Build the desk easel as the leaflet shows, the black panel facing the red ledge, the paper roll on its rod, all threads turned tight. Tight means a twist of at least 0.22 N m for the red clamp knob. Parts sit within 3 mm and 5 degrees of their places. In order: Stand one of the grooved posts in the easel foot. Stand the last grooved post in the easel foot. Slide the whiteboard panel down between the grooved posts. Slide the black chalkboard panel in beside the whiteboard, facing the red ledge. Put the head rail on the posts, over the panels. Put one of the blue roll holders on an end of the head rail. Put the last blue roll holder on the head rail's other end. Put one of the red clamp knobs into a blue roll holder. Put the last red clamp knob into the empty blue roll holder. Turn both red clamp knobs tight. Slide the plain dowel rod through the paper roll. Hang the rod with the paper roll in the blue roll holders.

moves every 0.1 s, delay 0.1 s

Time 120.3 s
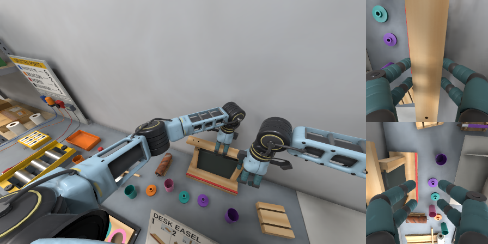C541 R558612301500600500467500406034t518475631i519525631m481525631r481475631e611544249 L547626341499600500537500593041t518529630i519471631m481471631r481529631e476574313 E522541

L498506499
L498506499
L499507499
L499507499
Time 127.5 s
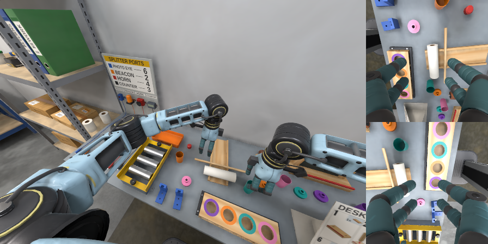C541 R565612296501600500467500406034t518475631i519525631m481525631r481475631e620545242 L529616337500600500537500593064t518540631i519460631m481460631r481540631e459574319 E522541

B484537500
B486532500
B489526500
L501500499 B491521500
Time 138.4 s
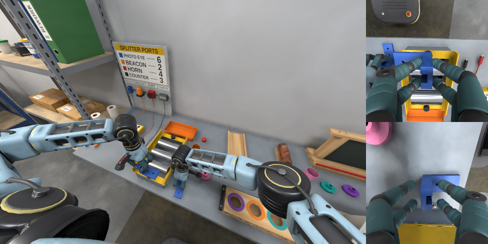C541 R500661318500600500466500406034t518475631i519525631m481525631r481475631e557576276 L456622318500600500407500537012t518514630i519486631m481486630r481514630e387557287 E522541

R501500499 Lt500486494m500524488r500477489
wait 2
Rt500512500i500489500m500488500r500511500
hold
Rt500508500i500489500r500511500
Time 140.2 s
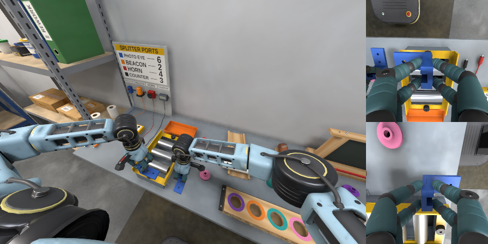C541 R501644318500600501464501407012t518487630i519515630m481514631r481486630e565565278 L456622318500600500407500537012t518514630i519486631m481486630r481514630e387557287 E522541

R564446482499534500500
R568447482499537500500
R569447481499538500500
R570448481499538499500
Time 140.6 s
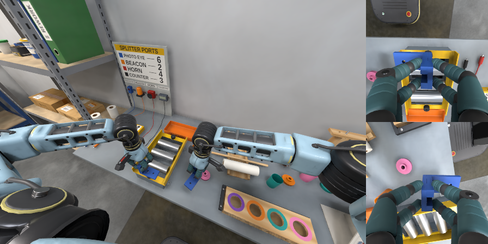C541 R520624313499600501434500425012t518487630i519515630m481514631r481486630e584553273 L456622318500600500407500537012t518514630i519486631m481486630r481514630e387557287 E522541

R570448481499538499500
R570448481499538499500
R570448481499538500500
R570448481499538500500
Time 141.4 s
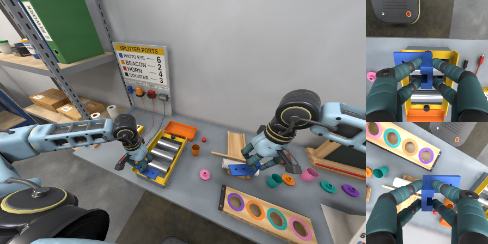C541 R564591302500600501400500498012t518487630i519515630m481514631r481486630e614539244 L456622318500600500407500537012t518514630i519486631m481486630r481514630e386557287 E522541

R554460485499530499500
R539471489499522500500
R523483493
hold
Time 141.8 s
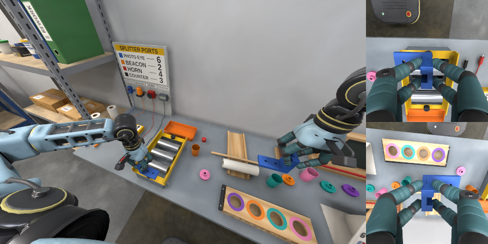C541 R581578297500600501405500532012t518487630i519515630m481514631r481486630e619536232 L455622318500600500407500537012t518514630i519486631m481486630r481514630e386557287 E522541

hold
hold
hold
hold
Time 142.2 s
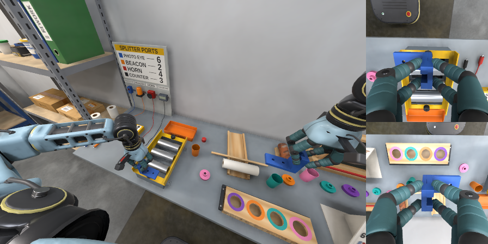C541 R584576297500600500407500537012t518487630i519515630m481514631r481486630e619536230 L456622318500600500407500537012t518514630i519486631m481486630r481514630e386557287 E522541

Lt500486495i500525487m500524487r500478490 B502495500
Rt500513495i500477488 B505486500
B509476500
B513467500
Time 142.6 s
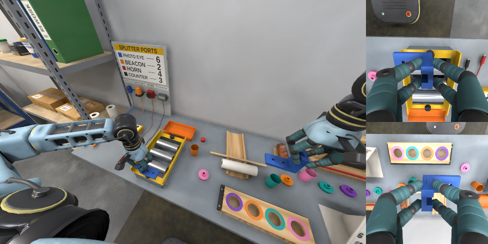C541 R585576297501600500407501537012t518487630i519515630m481514631r481486630e620536230 L456622318501600500407501537012t518514631i519486630m481486630r481514630e387557287 E522541

B517459500
B519452500
B521447500
B523442501
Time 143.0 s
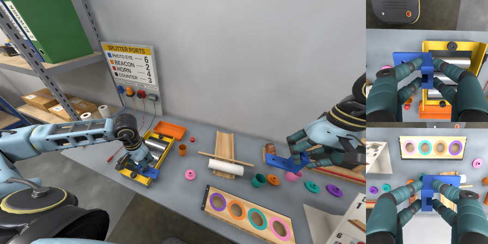C541 R585576297500600500407500537012t518487630i519514630m481514630r481486630e617536230 L456622318500600500407500537012t518515631i519486630m481486630r481514631e384558287 E522541

B524439501
B524437500
B524438500
B524439500
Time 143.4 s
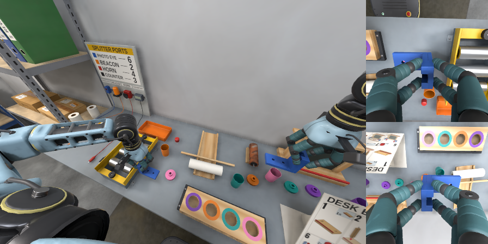C541 R584576297500600500407500537012t518487630i519514630m481514630r481486630e616536230 L456622318500600500407500537012t518515631i519486630m481486630r481514631e383557287 E522541

B523443500
B521447500
B518453500
B515460500
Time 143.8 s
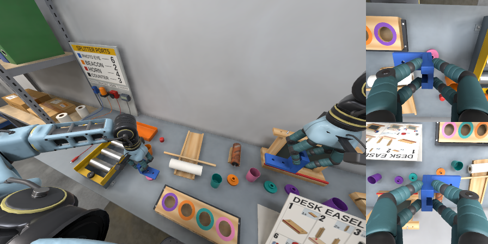C541 R584576297500600500407500537012t518487630i519514630m481514630r481486630e619536230 L455622318500600500407500537012t518514631i519486630m481486630r481514631e385557287 E521541

B512469500
B509478500
B505488500
B504495500
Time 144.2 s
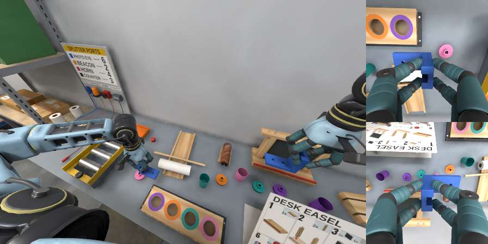C541 R584576297500600500407500537012t518487630i519514630m481514630r481486630e617536231 L455622318500600500407500537012t518514631i519486630m481486630r481514631e384557287 E521541

B508493500
B517485500
B528476500
B537468500
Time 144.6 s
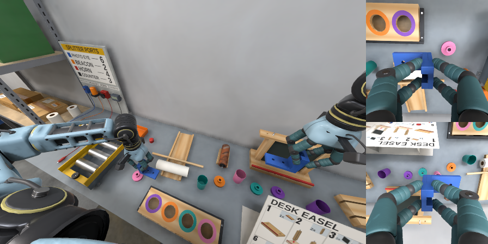C541 R585575297501600500407501537012t518487630i519514630m481514630r481486630e621536231 L457622319501600500407501537012t518515631i519486630m481486630r481514631e388558287 E522541

B542463499
B545460499
B546460499
B544462500
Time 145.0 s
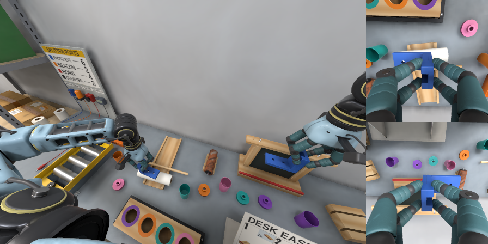C541 R584576297500600500407500537012t518487630i519514630m481514630r481486630e616536229 L455622318500600500407500537012t518515631i519486630m481486630r481514631e383558285 E521541

Lt500485494m500523489r500477489 B539466500
B533471500
B524479499
B514488499
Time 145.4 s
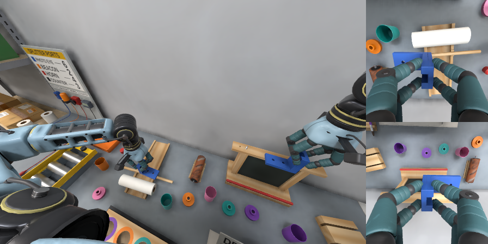C542 R584576296500600500407500537012t518487630i519514630m481514630r481486630e618536230 L455622318500600500407500537012t518514631i519486630m481486630r481514631e385557286 E521541

hold
hold
hold
hold
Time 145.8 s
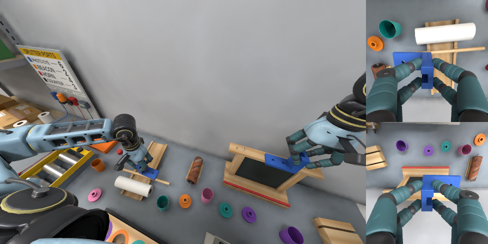C541 R584576296501600500407500536012t518487630i519514630m481514630r481486630e620536230 L455622318500600500407500537012t518514631i519486630m481486630r481514631e386557286 E521541

hold
hold
hold
hold
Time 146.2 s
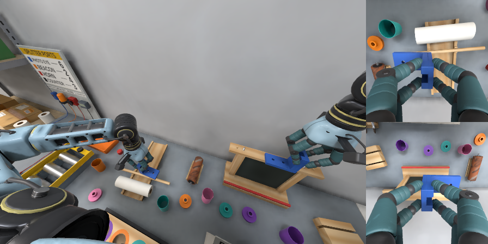C541 R584576297500600500407500537012t518487630i519514630m481514630r481486630e619536230 L455622318500600500407500537012t518514631i519486630m481486630r481514631e386557287 E522541

hold
hold
hold
L513493502
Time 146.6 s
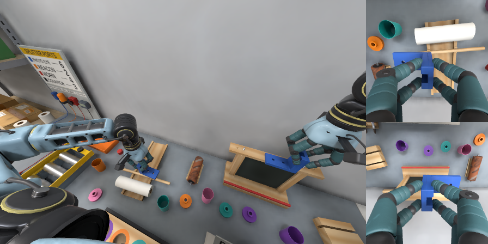C541 R584576297500600500407500537012t518487630i519514630m481514630r481486630e620536231 L456622318500600500407500537012t518514631i519486630m481486630r481514631e386557287 E522541

L527485504
L545476507
L557470510
L566467512e564541556
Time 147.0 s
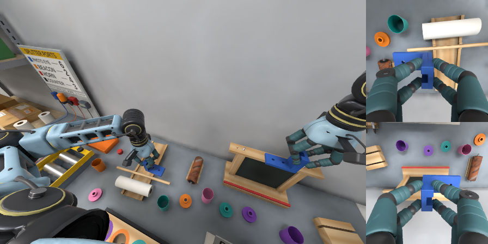C541 R584576297500600500407500537012t518487630i519514630m481514630r481486630e620536231 L462618320500600500407500537012t518514631i519486630m481486630r481514631e391564293 E522541

L570466512e571519556
L572466511e569495552
L572467511e568474546
L572470511e568458539
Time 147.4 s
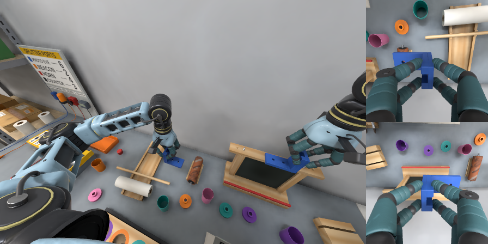C541 R584576296500600500407500537012t518487630i519514630m481514630r481486630e619536230 L486607324500600499407500537012t518514631i519486630m481486630r481514631e411573310 E522541

L572472512e566454530
L573475513501500500500e568456522
L574477514e571464514
L575481514
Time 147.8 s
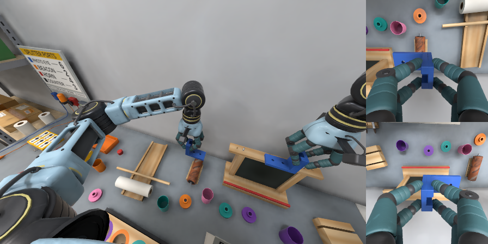C541 R584577296501600500407500537012t518487630i519514630m481514630r481486630e619536230 L510599328499600500407499537012t518514631i519486630m481486630r481514631e433561321 E522541

L576483514
L576486513
Rt500512495r500524487 L576489513
L576492513
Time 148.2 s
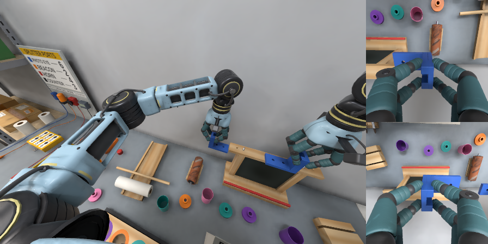C541 R584576296500600500407500537012t518487630i519514630m481514630r481486630e619536230 L531593332498600499407498537012t518514631i519486630m481486630r481514631e458553322 E522541

L572496513
L555506509
L535515506
L516519503
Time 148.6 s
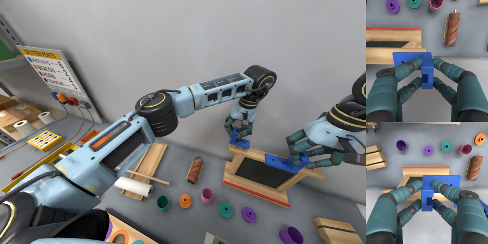C541 R584576296500600500407500537012t518487630i519514630m481514631r481486630e618536230 L556592337498600499407498537012t518514631i519486630m481486630r481514631e483549311 E522541

L505518503
L500513502
hold
hold
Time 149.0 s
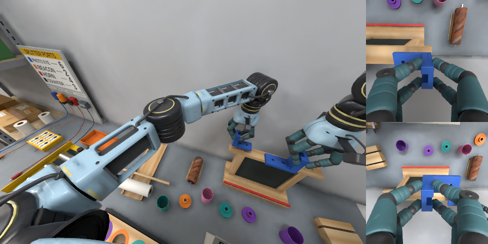C541 R584576296500600500407500537012t518487630i519514630m481514631r481486630e619536230 L559597338499600500407499537012t518514631i519486630m481486630r481514631e489551308 E522541

hold
hold
hold
hold
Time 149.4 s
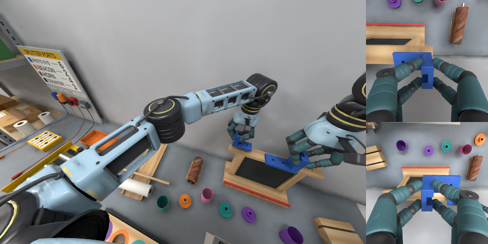C541 R584576296500600500407500537012t518487630i519514630m481514631r481486630e619536230 L559598338499600500407499537012t518514631i519486630m481486630r481514631e488551308 E522541

hold
L497499499
L495499499
hold
hold
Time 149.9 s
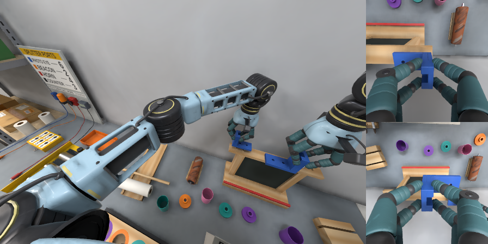C541 R584576296500600500407500537012t518487630i519514630m481514631r481486630e619536230 L559598338499600500407499537012t518514631i519486630m481486630r481514631e488551308 E522541

hold
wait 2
L498500498
L496501498
L495503498
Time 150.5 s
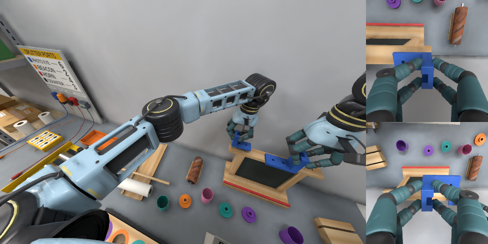C541 R584576296500600500407500537012t518487630i519514630m481514631r481486630e619536230 L558598338499600500407499537012t518514631i519486630m481486630r481514631e487551309 E522541

L496504498
L497506499
L498506499
L498507499
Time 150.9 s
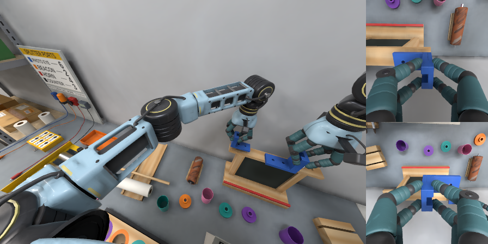C541 R584576296500600500407500537012t518487630i519514630m481514631r481486630e619536230 L558599337499600500407499537012t518514631i519486630m481486630r481514631e486552310 E522541

L498507499
L498507499
L498507499
L498507499
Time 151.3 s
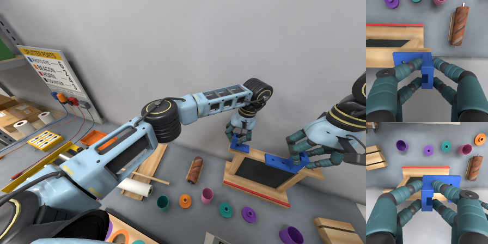C541 R584576296500600500407500537012t518487630i519514630m481514631r481486630e619536230 L557602337499600500407499537012t518514631i519486630m481486630r481514631e486553310 E522541

L498507499
L498505499
L498503499
Ri500477488m500476487 L498499499
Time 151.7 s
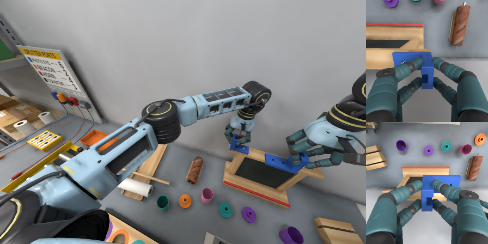C541 R584576296500600500407500537012t518487630i519514630m481514631r481486630e619536230 L558604338499600500407499537012t518514631i519486630m481486630r481514631e486554310 E522541

hold
hold
Lt500484493i500523488m500522489r500476488
hold
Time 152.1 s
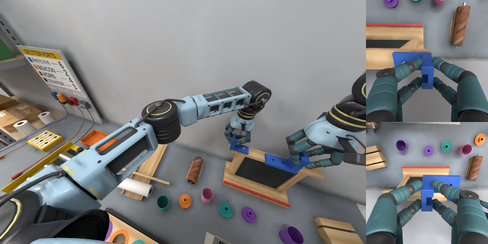C541 R584576296500600500407500537012t518486630i519514630m481514630r481486630e619536230 L557604337499600500407499537012t518514631i519486630m481486630r481514631e486554310 E522541

hold
Lt500490496i500516493m500515494r500484493
Lt500498499i500504499m500504499r500496499
Lt500502500i500498500m500498500r500502500
Lt500503500i500497500m500497500r500504500
Lt500506500i500493500m500494500r500506500
R501500500 Lt500509500i500490500m500490500r500509500
R514503502 L498496499t500507500i500493500m500493500r500507500
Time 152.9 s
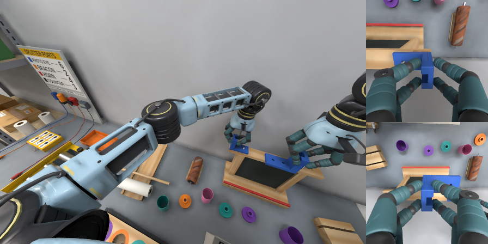C541 R584576296500600500407500537012t518486630i519514630m481514630r481486630e619536230 L557604337499600500407499537020t518518631i519482631m481483630r481518631e486554310 E522541

R530508505 L498490499r500504500
R551513509 L499480499
R566517512501499500500 L499472498
R576520513 L499469498
